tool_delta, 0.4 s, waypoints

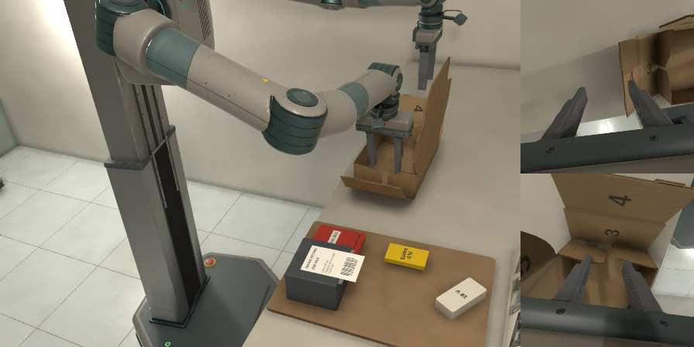R 249 759 1127, 8 99 13, -88 1 48, 52. L 433 691 1464, -1 100 -2, -48 -2 -88, 70. Base. Camera 843, -6 55 83, 100 10 0

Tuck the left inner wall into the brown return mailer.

R503501510499500500502 L499471558503500500500 B500500500
